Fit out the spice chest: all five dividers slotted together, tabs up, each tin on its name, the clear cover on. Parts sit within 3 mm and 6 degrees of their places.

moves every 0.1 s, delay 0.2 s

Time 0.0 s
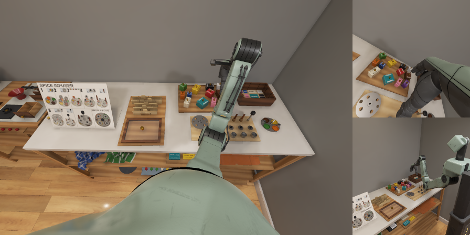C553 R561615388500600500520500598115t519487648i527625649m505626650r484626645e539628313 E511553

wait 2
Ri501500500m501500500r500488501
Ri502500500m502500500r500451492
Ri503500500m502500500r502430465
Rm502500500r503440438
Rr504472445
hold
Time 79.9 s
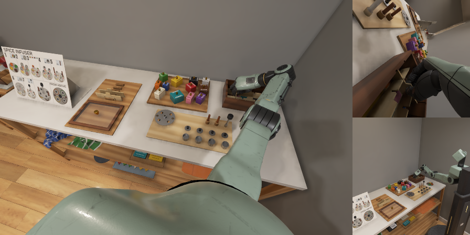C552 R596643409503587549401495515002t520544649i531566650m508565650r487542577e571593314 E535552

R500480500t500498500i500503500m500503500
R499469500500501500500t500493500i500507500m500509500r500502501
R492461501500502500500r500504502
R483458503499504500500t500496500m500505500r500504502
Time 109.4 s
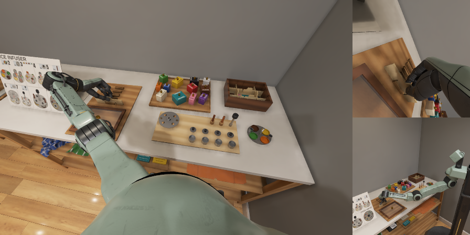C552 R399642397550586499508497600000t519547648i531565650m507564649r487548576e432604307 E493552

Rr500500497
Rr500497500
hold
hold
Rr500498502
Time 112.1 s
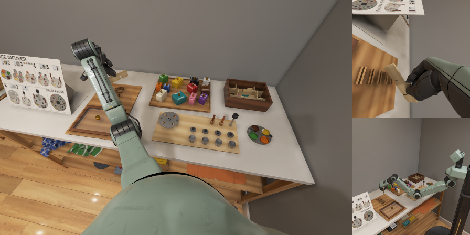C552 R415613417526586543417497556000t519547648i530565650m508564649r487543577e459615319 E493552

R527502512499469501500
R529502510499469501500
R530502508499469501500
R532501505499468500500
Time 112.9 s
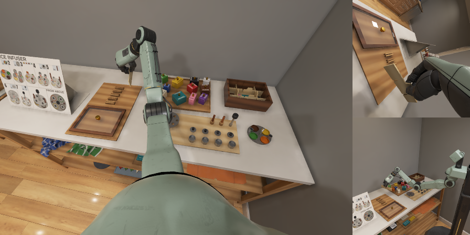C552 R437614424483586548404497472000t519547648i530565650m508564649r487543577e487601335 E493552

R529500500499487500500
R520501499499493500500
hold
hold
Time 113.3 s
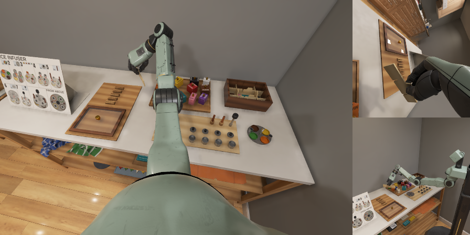C552 R450614424471586541415496448000t519547648i530565650m508564649r487543577e495590339 E493552

R499500500
hold
B496500497
B488500489
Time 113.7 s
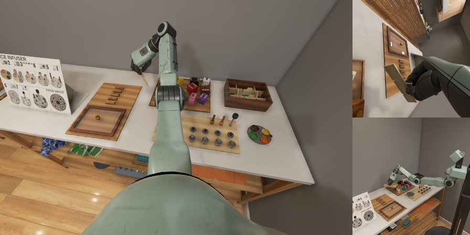C552 R450614424471587541415496448000t519547648i530565650m508564649r487543577e495590339 E493552

B478500478
R502497498 B467501467
R503497498 B458502458
B452502453
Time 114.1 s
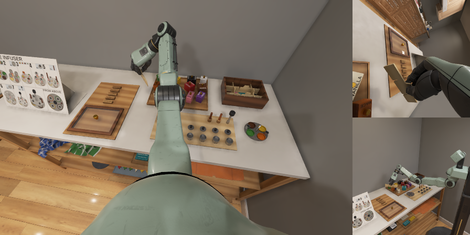C552 R450615424471587540415496448000t519547648i530565650m508564649r487543577e495590339 E493552

B447502450
R499500499 B444503447
B443503445
B444503448
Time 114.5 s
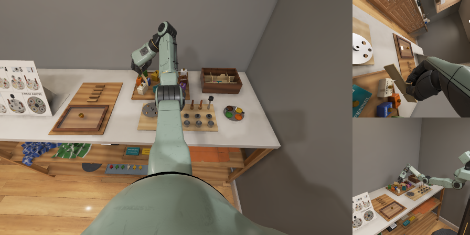C552 R451615424471587541415496448000t519547648i530565650m508564649r487543577e495590339 E493552

B446503451
B452502455
B460502463
B468501470
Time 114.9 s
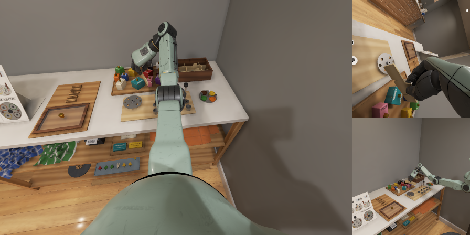C552 R451614424471587541415496448000t519547648i530565650m508564649r487543577e497590337 E493552

R499502502 B477501480
B488501489
R497501501 B499501496
B510501496
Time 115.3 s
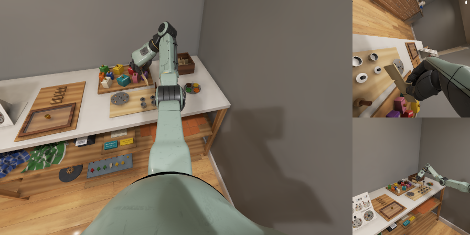C552 R451614424471586541415496448000t519547648i530565650m508564649r487543577e495591339 E493552

B521500491
B531500484
B539500481
B546499477
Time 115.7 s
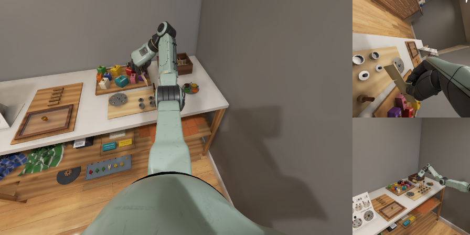C552 R450614424471586541415496448000t519547648i530565650m508564649r487543577e495591340 E493552

R501501501 B552499474
B556499474
B558499474
B558499473
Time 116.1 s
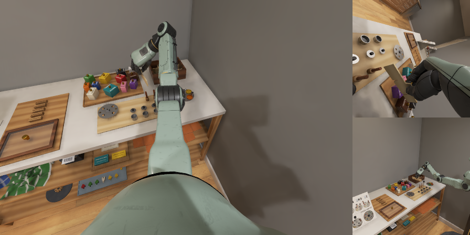C552 R450614424471587541415496448000t519547648i530565650m508564649r487543577e495590339 E493552

B556499474
B552499475
B546499478
B538499482
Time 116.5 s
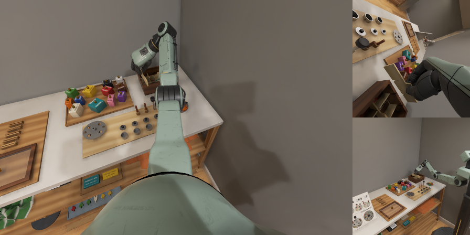C552 R451615424471587541415496448000t519547648i530565650m508564649r487543577e495590339 E493552

R499498498 B529499486
B520499491
B510500497
hold
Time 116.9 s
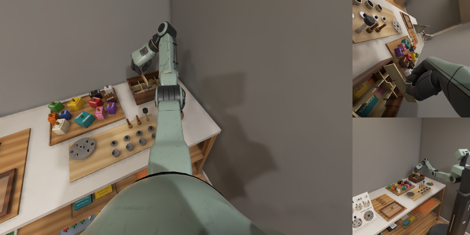C552 R450615424471587541415496448000t519547648i530565650m508564649r487543577e495590339 E493552

hold
hold
hold
hold
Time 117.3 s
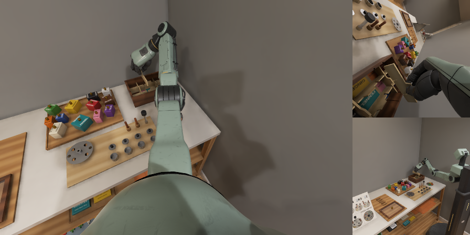C552 R450614424471587541415496448000t519547648i530565650m508564649r487543577e495590339 E493552

hold
hold
hold
hold
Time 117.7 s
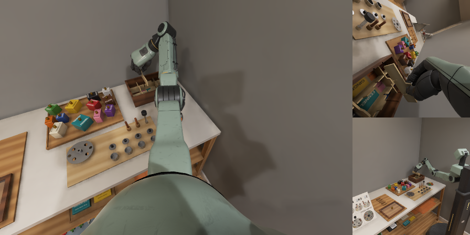C552 R450614424471587541415496448000t519547648i530565650m508564649r487543577e495590339 E493552

hold
E512500
E539500
E570500
E591500
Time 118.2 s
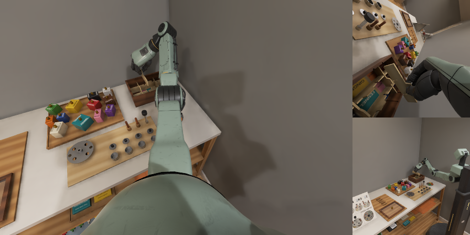C552 R456614425472587542413496450000t519547648i530565650m508564649r487543577e498590339 E494552

E591500
E570500
hold
hold
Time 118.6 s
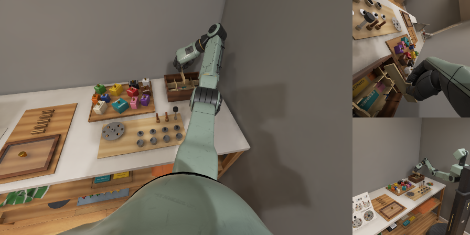C552 R529614429489587549401496484000t519547648i530565650m508564649r487543577e538590333 E515552

hold
hold
hold
hold
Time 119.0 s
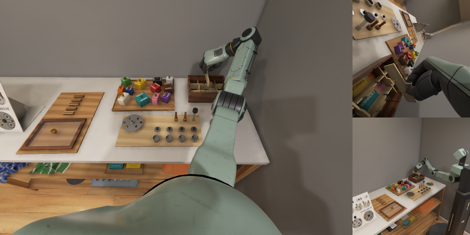C552 R548614425493587550400496494000t519547648i530565650m508564649r487543577e548590329 E520552

hold
R503504498
R506510497
R505515498
R502517499
R500511500
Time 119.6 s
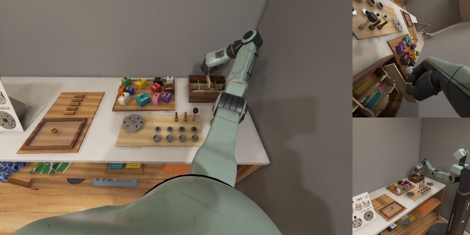C552 R550618424493587550400496493000t519547648i530565650m508564649r487543577e548593328 E520552

R500503500
hold
hold
R500501500500501501500
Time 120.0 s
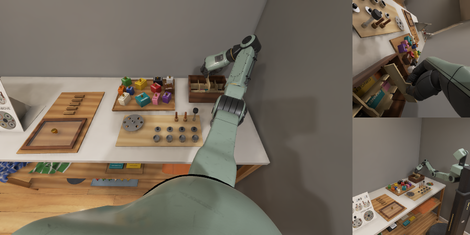C552 R550621424493587550400496494000t519547648i530565650m508564649r487543577e548594328 E520552

R501503500500502502500
R502504499502501501500
R502505498504500501500
R501504498504500500500
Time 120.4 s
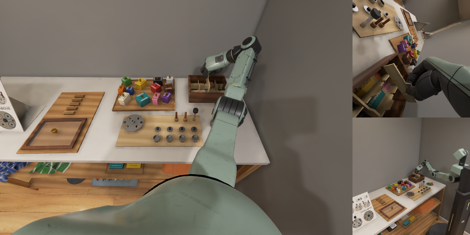C552 R550622424493585552400495495000t519547648i530565650m508564649r487543577e549596327 E520552

R500504499
R498502500
R497501500500501500500
R497500500500502500500
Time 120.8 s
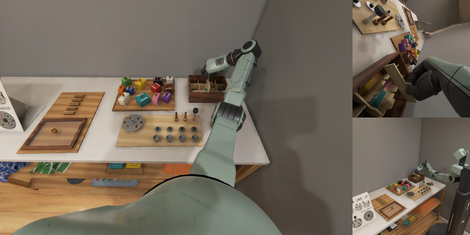C552 R550624424493584554400495495000t519547648i530565650m508565649r487543577e548600325 E520552

R497501500500502500500
R498501501500502500500
R500501502499501501500
R501502501498498501500
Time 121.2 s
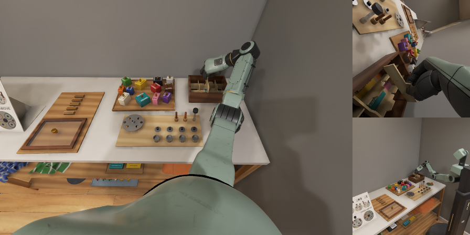C552 R549624424495584554400495498000t519547648i530564650m508565649r487543577e547603325 E520552

R502502500499496500500
R502502500499497500500
R501502499
R501500499499502499500
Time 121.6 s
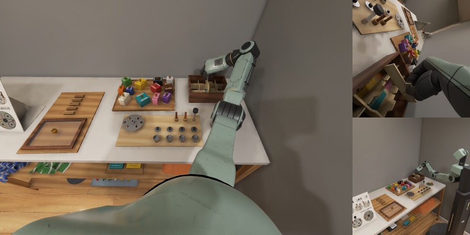C552 R550625424492585552400494494000t519547648i530565650m508564649r487543577e548598326 E520552

R502500499499503499500
R502500500500503500500
R503500499500503500500
hold
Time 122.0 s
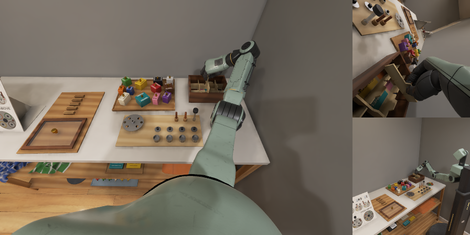C552 R550625424494586551400494498000t519547648i530565650m508564649r487543577e548600326 E520552

R500500500499500500500
R498501500499498500500
R497501499500496500500
R497500499500495500500
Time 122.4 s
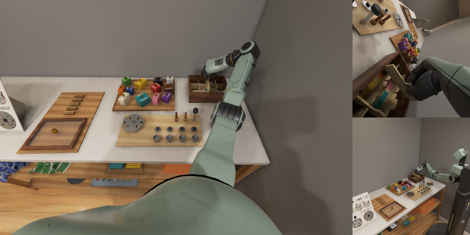C552 R550626424494586550400494498000t519547648i530565650m508564649r487543577e548600326 E520552

R497500499500495500500
R498501499
R500502500499500500500
R502503500499502500500
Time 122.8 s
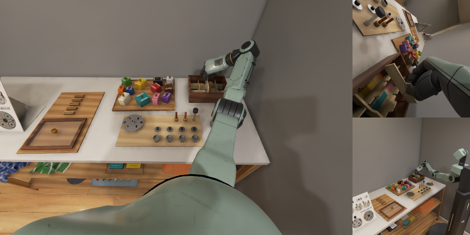C552 R549626424491586550400494492000t519547648i530565650m508564649r487543577e548597327 E520552

R502503501499503500500
hold
hold
hold
